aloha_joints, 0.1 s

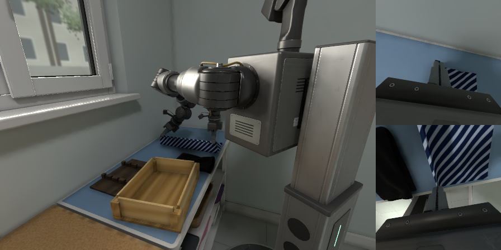R joints 101 -2 -115 108 -62 3 -20, 419 -10 80, 0 0 -100, 62 -79 0, 2. L joints 93 3 -123 75 -76 -31 25, 678 190 83, 56 42 -71, 60 -80 0, 2. Torso joints 707. Base. Camera -296 565 456, 83 -48 -29, -50 -86 -2
[1.621, 0.053, -2.139, 1.315, -1.335, -0.542, 0.430, 0.02, 1.766, -0.038, -2.015, 1.877, -1.083, 0.053, -0.353, 0.02, 0.707, 0.000, 0.000, 0.000]

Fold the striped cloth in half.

[1.631, -0.026, -2.128, 1.168, -1.283, -0.489, 0.291, 0.00, 1.806, 0.064, -2.028, 1.869, -1.084, 0.101, -0.463, 0.00, 0.707, 0.000, 0.000, 0.000]
